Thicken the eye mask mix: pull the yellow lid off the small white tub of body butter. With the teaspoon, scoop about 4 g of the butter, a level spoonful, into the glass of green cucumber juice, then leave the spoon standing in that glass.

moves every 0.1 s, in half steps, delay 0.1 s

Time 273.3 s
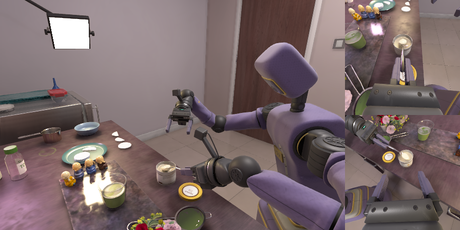C519 R504572408477550416404500526067e556585460 L508584367437540566575512565009e580567297

L506494496518500517500
L506490501517500515500
L504486502512500512500
L504486502509500509500
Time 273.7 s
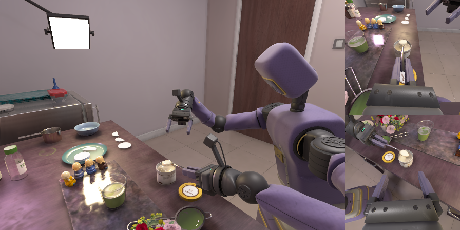C519 R504572408477550416404500526067e556585460 L509582366433524570574512566009e583568296

L504490502
hold
hold
hold
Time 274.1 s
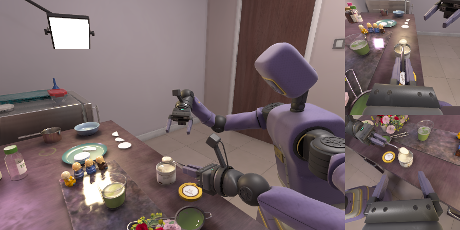C519 R504572408477550416404500526067e556585460 L509581366433522571574512566009e584568296

hold
hold
hold
hold
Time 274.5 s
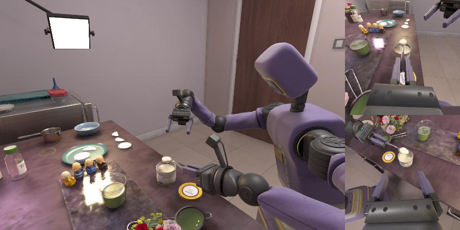C519 R504572408477550416404500526067e556585460 L509581366433522571574512566009e584568296

hold
hold
L501494503496500498500
L501490503490500493500
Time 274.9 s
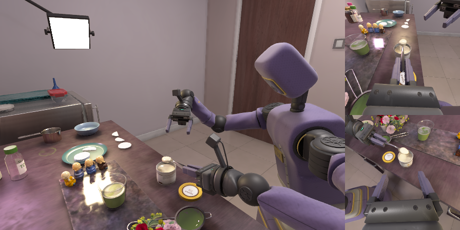C519 R504572408477550416404500526067e556585460 L509581366433523571574512566009e584568296

L501486503484500486500
L502482501480500482500
L503480503477500478500
L500478504475500478500
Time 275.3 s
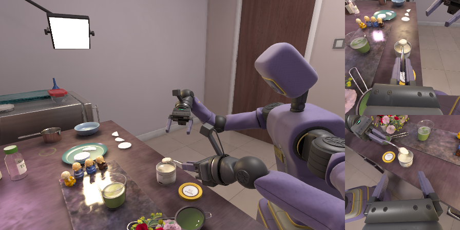C519 R504572408477550416404500526067e556585460 L509578366437542566576511565009e580566297

L497478505475500478500
Re496498498 L497480507475500478500e451472526
L498482510475498478500
L496482509474498479500
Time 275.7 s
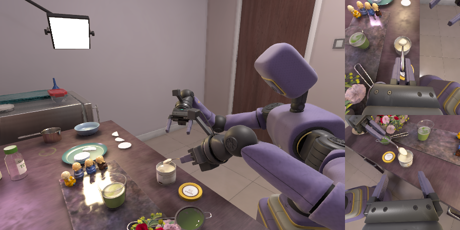C519 R504572408477550416404500526067e556585461 L508573368448566554577510563009e570560302

L493486510474500479500
L492488512475500478500
L491488514477500478500
L493490515478500481500
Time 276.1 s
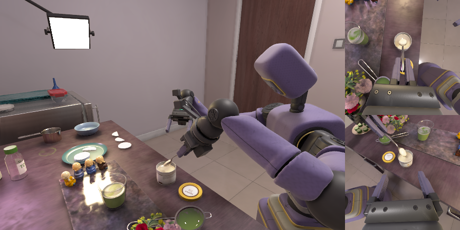C519 R504572408477550416404500526067e556585461 L505571370459581542579508561009e560553311

L495492511483500485500
L498494508489500491500
hold
hold
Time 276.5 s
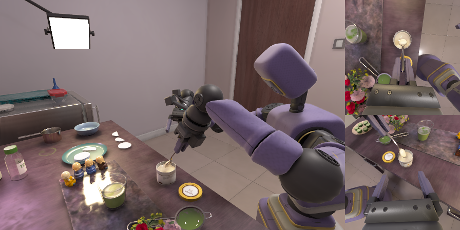C519 R504572408477550416404500526067e556585461 L504570372466588534580507560009e555550317

hold
hold
hold
L501500498
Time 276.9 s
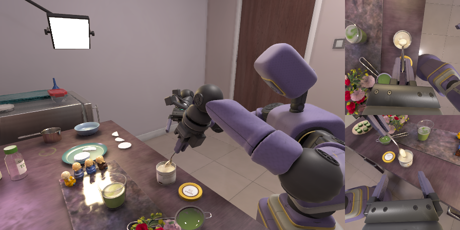C519 R504572408477550416404500526067e556585461 L504570372466588535580507560009e556550317

hold
hold
hold
L503510499505500504500
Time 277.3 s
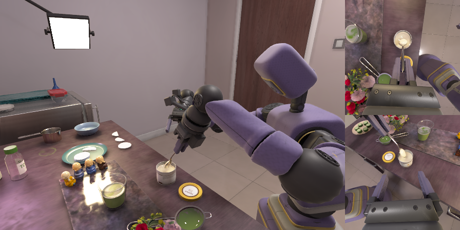C519 R504572408477550416404500526067e556585461 L504570371466588535580507560009e556550316

L503524497510500511500
L503534497515500516500
L504538500517500515500
L505532498516500514500
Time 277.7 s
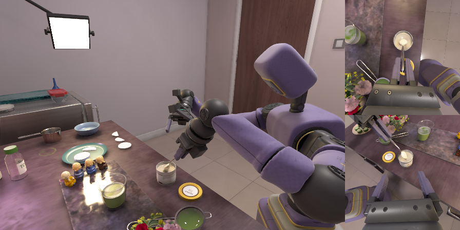C519 R504572408477550416404500526067e556585461 L504577371458580543579509561009e560556310

L508520497513500510500
L512506492507500508500
L514494489505500504500
hold
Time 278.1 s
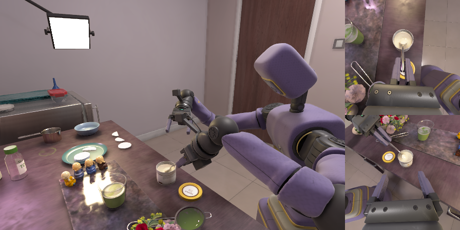C519 R504572408477550416404500526067e556585461 L506579369453574549578509562009e565560305

hold
L502498501
hold
hold
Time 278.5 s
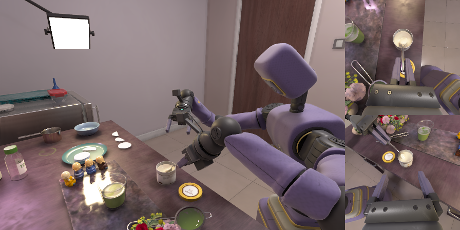C519 R504572408477550416404500526067e556585461 L506579369453574549578509562009e565560305

hold
hold
L504488500496500498500
L505478498494500495500
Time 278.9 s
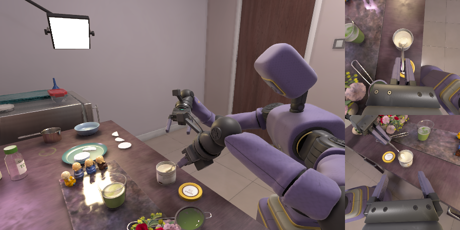C519 R504572408477550416404500526067e556585461 L507578369454575548578509562009e565559305

L509472495494500495500
L510472493
L510474493502500501500
L510476492506500505500
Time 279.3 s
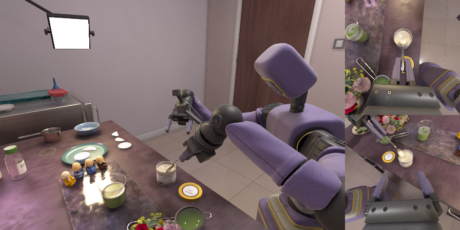C519 R504572408477550416404500526067e556585461 L508572367455576547578509562009e564557306

L510480493510500511500
L506486496515500516500
L503492497516500514500
L504494500511500509500
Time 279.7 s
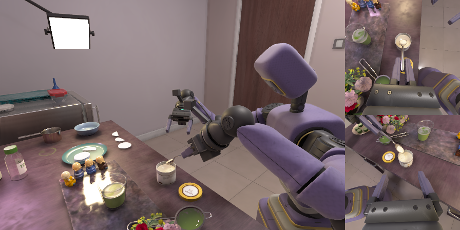C519 R504572408477550416404500526067e556585461 L509570366448567553577510562009e569559302

L504496502
hold
hold
hold
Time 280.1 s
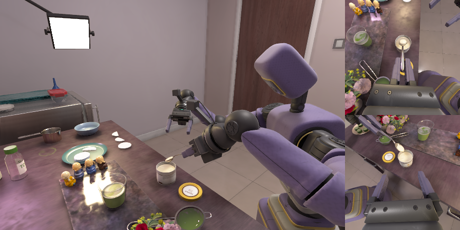C519 R504572408477550416404500526067e556585461 L509570366447565555577510563009e570560302

hold
hold
hold
hold
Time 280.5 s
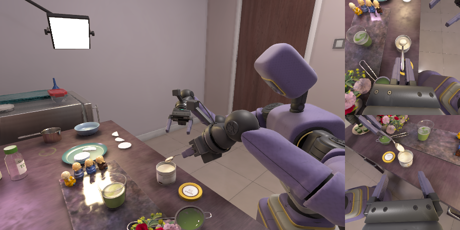C519 R504572408477550416404500526067e556585461 L509570366447565555577510563009e570560302

hold
L497492497501494503500
L489484491503488503500
L480478486505480504500
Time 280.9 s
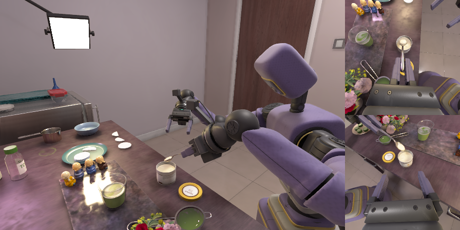C519 R504572408477550416404500526067e556585461 L507568364443563552573510568009e570559302

L471474482505472504500
L460478477503468503500
L450484475500466500500e476482520
L444490474499464497500
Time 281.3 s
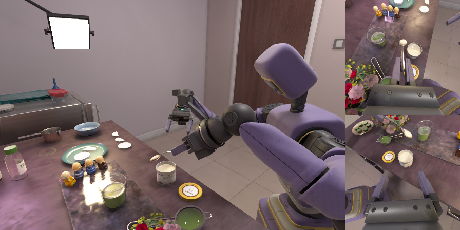C519 R504572408477550416404500526067e556585461 L499564360433562540557510581009e567557304

L440494472497464497500
L437496473497464497500
L438498476496464494500
L444508483494472489500
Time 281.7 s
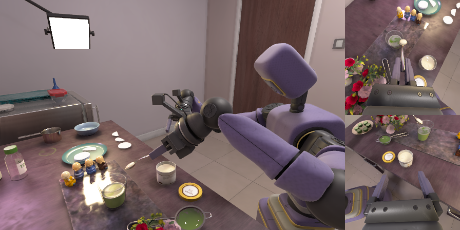C519 R504572408477550416404500526067e556585461 L484563354427566520534509594009e560553311

L453520492493482481500
L467528500493492477500
L478530505494498480500
L484532506497500483500
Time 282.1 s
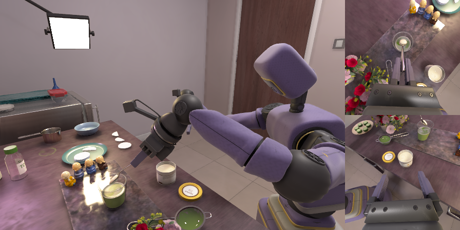C519 R504572408477550416404500526067e556585461 L475570353438578511528509596009e552552321

L487532505497500488500
L492528503497500492500
L497526503
L499524502501500503500
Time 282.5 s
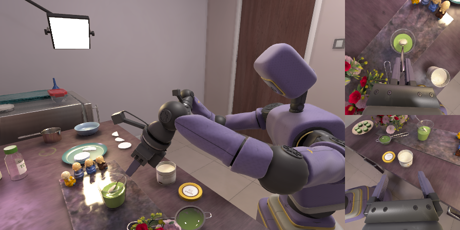C519 R504572408477550416404500526067e556585461 L473576353442581510528509596009e549553324

L502520501
L502512501501500503500
hold
hold
